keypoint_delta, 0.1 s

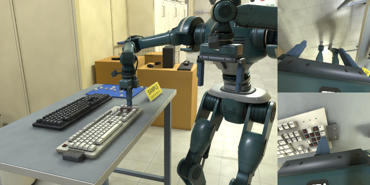R -55 371 1121, 0 100 0, 36 0 93, 0. L 233 191 725, 0 100 0, -72 0 70, 110. Base. Camera 419, -1 28 96, 100 3 0

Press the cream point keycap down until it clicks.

R500509500498500496502500504 L500500500 B500500500
